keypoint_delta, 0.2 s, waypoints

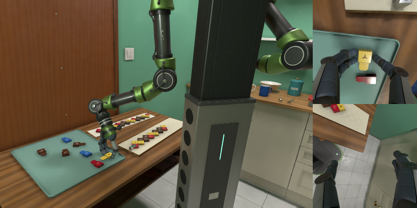R 333 325 1126, -17 83 53, 26 -48 84, 126, tips 0 -75 146, 12 74 147, -12 74 147. L -205 549 867, 0 100 0, 77 0 -64, 35, tips 0 26 145, 12 -26 146, -12 -25 147. Base. Camera 570, 1 31 95, 100 -5 0

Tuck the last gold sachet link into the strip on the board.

R500500500500500500500500500i500500500m500500500 L500501500494499505507499495t500496500i500505500m500505500 B500500500
